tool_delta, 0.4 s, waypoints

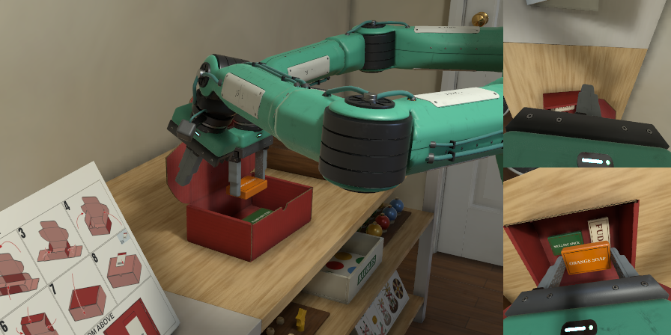R 3 547 1380, 0 100 0, -55 0 -84, 79. L -109 461 1186, -36 90 23, -75 -43 50, 0. Base. Camera 664, 1 35 94, 100 -2 0

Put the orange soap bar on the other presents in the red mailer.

R500500542500500500497 L501500500 B500500500
